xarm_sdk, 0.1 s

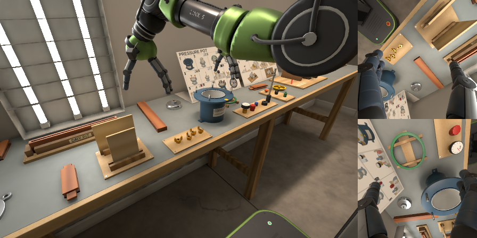R 572 -133 180, -1 0 -100, -98 20 1, 126, tips 0 -83 141, 12 84 140, -12 84 140. L 462 336 243, 0 0 -100, 74 67 0, 126, tips 0 75 145, 12 -74 147, -12 -74 147. Base. Camera -40 537 428, 73 -46 -50, -55 -83 -4
right.set_servo_cartesian([571.9, -133.0, 179.7, 179.6, 0.1, -101.4])
right.set_gripper_position(850)
right.move_thumb(0.0, -83.3, 140.6)
right.move_index(11.5, 84.5, 140.3)
right.move_middle(-11.5, 83.9, 140.4)
left.set_servo_cartesian([462.3, 336.4, 242.6, -179.9, 0.3, 132.0])
left.set_gripper_position(850)
left.move_thumb(0.0, 75.2, 145.4)
left.move_index(11.5, -74.1, 146.5)
left.move_middle(-11.5, -74.1, 146.5)
base.move(0.0, 0.0, 0.0)

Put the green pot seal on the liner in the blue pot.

right.set_servo_cartesian([593.2, -174.3, 144.0, 180.0, -0.2, -95.4])
right.move_thumb(0.0, -83.3, 141.6)
right.move_index(11.5, 82.5, 141.3)
right.move_middle(-11.5, 81.9, 141.4)
left.set_servo_cartesian([462.3, 336.4, 242.6, -180.0, 0.2, 132.0])
base.move(0.1, 0.0, 0.0)
